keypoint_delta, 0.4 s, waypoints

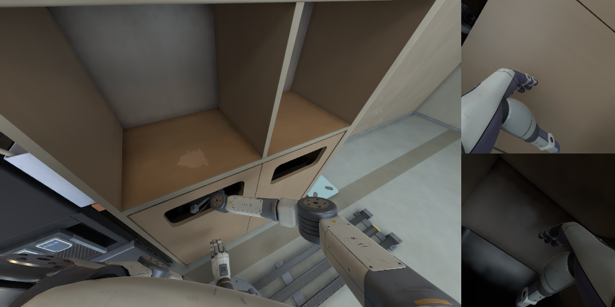R -157 610 453, -38 66 64, -34 -75 57, 96, tips 16 -13 123, 21 106 124, 4 106 125, -13 107 122, -28 104 102. L -57 872 165, -34 81 48, -1 51 -86, 96, tips 15 12 123, 21 -106 124, 4 -106 125, -13 -107 122, -28 -104 102. Base. Head 11 46. Camera 1314, 0 72 70, 100 0 0

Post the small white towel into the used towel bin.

R517497470494488510507514490t499512501i500484501m500488500r500488500l500491505 L500500500 B500500500 E500500
